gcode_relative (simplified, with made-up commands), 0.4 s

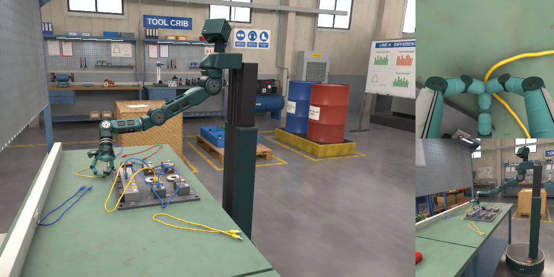R 674 127 850, 19 4 -98, 15 -99 -2, 2, tips 0 -8 137, 8 5 137, -8 5 136. Base. Camera 683 1664 1414, -33 -91 -24, -94 33 2

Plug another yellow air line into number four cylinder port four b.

G91 G1 X-1.2 Y-5.8 Z0.2 A-0.7 B-0.4 C2.8 S0.0
